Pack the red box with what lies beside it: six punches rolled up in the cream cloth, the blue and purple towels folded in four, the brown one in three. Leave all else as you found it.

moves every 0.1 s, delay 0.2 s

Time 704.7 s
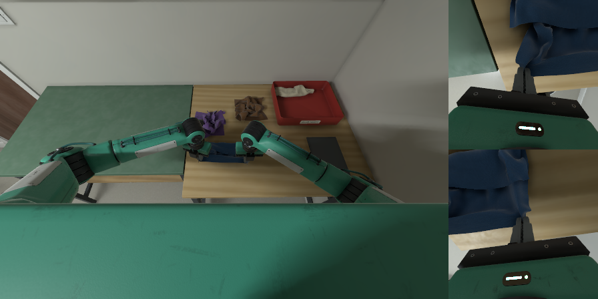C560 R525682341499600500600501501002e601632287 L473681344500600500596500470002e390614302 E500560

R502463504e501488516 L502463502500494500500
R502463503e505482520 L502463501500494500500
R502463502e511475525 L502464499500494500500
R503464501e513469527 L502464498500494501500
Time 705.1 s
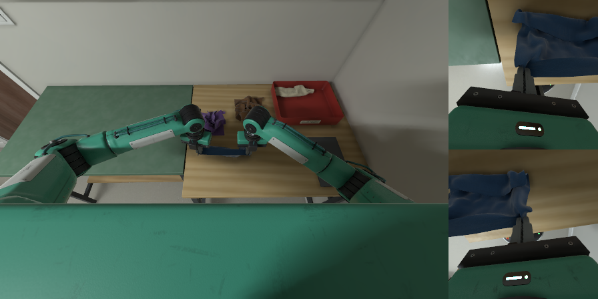C560 R526667344500600500600500501002e602628293 L473666345499600500598501479002e389610305 E500560

R502465500e513467526 L502465497500494501500
R502465499e513465524 L503466496500494500500
R501466497e512464523 L503467494500495500500
R501468496e511464521 L502468494500495500500e501484510
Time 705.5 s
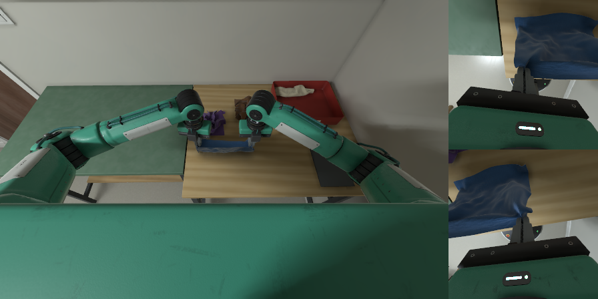C560 R527652345500600500600500501002e607616303 L474650345499600500599501487002e389605309 E500560

R501471494e509467517 L502471493500495500500e497476513
R501473493e508471514 L501473492500496500500e496473513
R501476492500500499500e506473512 L501476491500496500500e496474512
R501478492e506474510 L501479491500496500500e496475510
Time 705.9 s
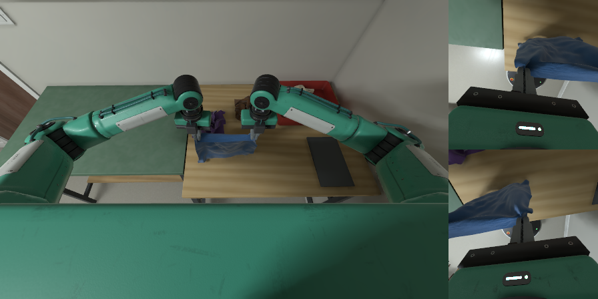C560 R527638343500600500600500501002e612601311 L475637343499600500600501495002e389599313 E500560

R500482491500500500500e506475509 L501483491500497500500e497477508
R500486491e505478507 L501486492500497500500e498484506
R500492494e503487504 L500492495
hold
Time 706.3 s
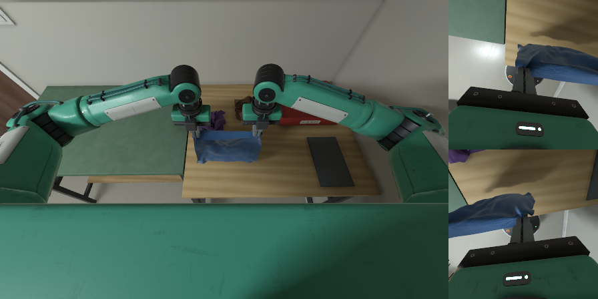C560 R528629340501600500600499501002e615590316 L476629339499600501600501500002e387588317 E500560

L500499499
hold
hold
R500499499
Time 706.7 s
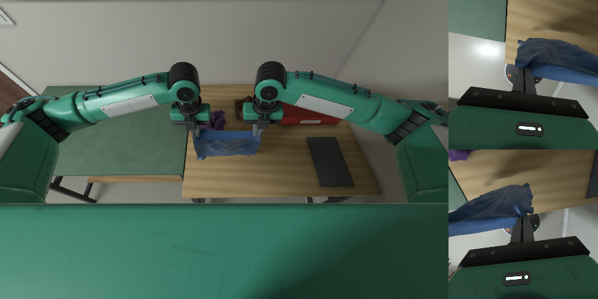C560 R528628339501600500600499501002e616586317 L476627338499600500600501501002e386586318 E500560

hold
hold
hold
hold
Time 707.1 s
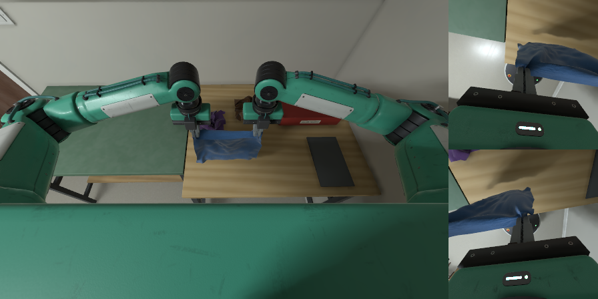C560 R528628339501600500600499501002e616587317 L476626338499600500600501501002e386586318 E500560

hold
hold
hold
hold
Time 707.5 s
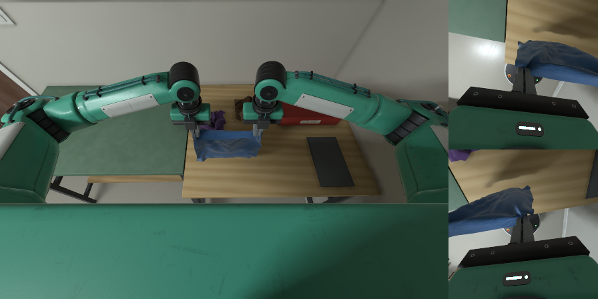C560 R528628339501600500600499501002e616587316 L476627338499600500600501501002e386586318 E500560

hold
hold
hold
hold
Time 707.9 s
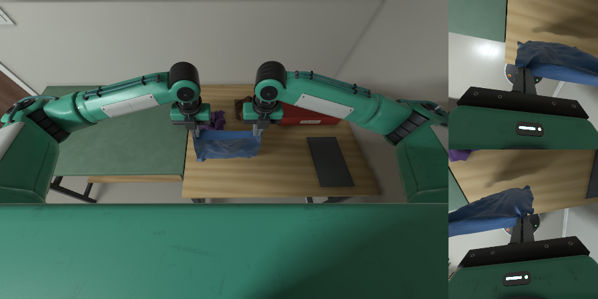C560 R528628339501600500600499501002e616587317 L476627338499600500600501501002e386586318 E500560

hold
hold
hold
R500498495 L500499495
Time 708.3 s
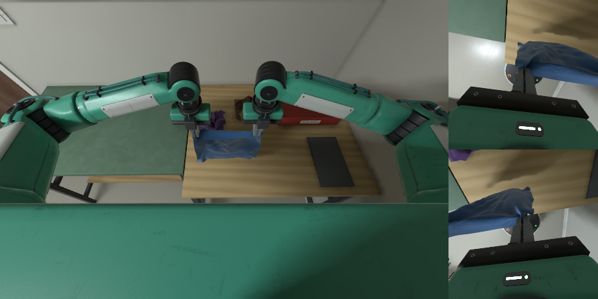C560 R528628339501600500600499501002e616587317 L476627338499600500600501501002e386586318 E500560

R500498491 L500499491
R500499489 L500500489
R500501487 L500501487
R500504486 L500503486
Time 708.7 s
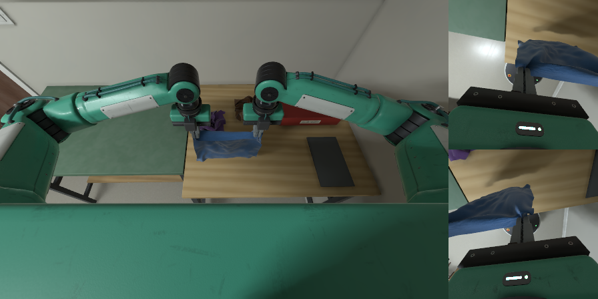C560 R528627338501600500600499501002e616587316 L476626336499600500600501501002e386586317 E500560

R500506485 L500506485
R500508484 L500509484
R499510483 L500511484
R499513484 L500513484
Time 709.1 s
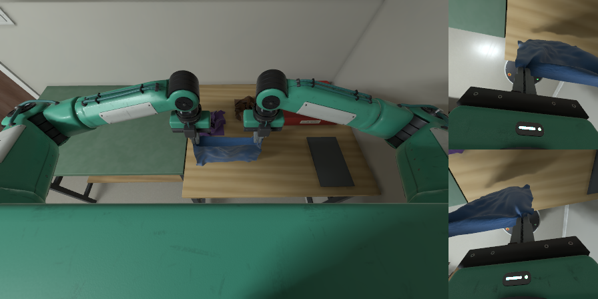C560 R528629332501600500600499501002e617588315 L476628331499600501600501501002e386588316 E500560

R500515485 L500514486
R501516488 L500516489
R501517492 L500517493
R500517498 L500517498
